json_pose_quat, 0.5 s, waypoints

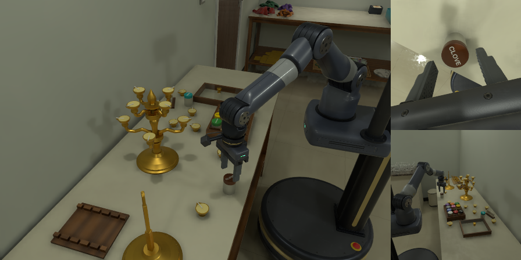R 418 501 90, -1 -1 -100, 71 -71 0, 58. Base. Camera 321 1194 729, 24 -79 -57, -96 -30 0
{"arm": {"position": [0.418, 0.501, 0.090], "rotation": [0.002, 0.924, 0.383, -0.004], "gripper": 0.058}, "base": [0.000, 0.000, 0.000]}

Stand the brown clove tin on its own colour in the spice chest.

{"arm": {"position": [0.418, 0.502, 0.057], "rotation": [0.002, 0.924, 0.383, -0.001], "gripper": 0.034}}
